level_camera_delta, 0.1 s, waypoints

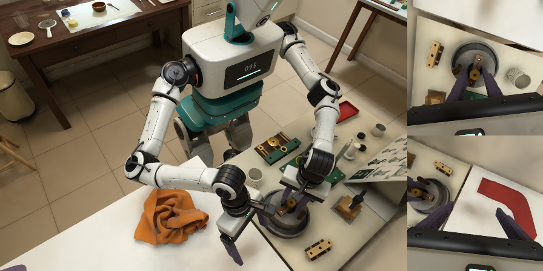R 140 745 203, 31 92 -23, -64 2 -77, 118. L 300 815 345, 0 100 0, -87 0 49, 40. Base. Camera 923, 1 79 61, 100 -1 0

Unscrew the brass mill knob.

R500500500 L500500500500530500500 B500500500
